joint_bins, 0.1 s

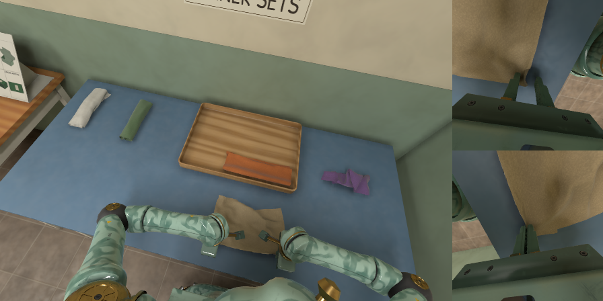R joints 59 40 -81 130 94 -117 35, 325 -137 23, 1 0 -100, 100 -1 1, 2. L joints 53 32 -79 128 93 -125 41, 312 98 16, 1 -1 -100, -100 0 -1, 31. Torso joints 288. Base. Camera 166 63 874, 53 8 -85, 22 -97 5

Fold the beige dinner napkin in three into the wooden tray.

128 128 128 128 128 128 128 9 128 128 128 128 128 128 128 60 128 128 128 128
